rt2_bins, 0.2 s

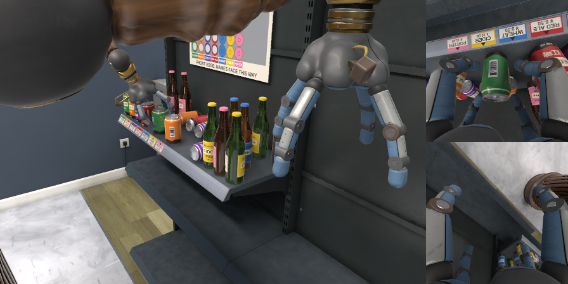R 504 -645 299, 0 0 -100, 0 100 0, 195, tips 0 -110 179, 109 0 179, 0 109 179, -109 0 179. L 643 293 85, 51 -10 -86, -46 81 -37, 107, tips 0 63 179, 63 0 179, 0 -63 178, -63 0 178. Base. Camera 81 -921 502, 53 76 -38, 82 -57 1

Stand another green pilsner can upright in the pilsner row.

0 128 127 128 128 128 128 0 128 128 128 128 128 128 128 128 128 128 128 128 127 128 131 134 156 125 143 128 121 128 122 128 129 128 134 128 135 129 128 128 128 128
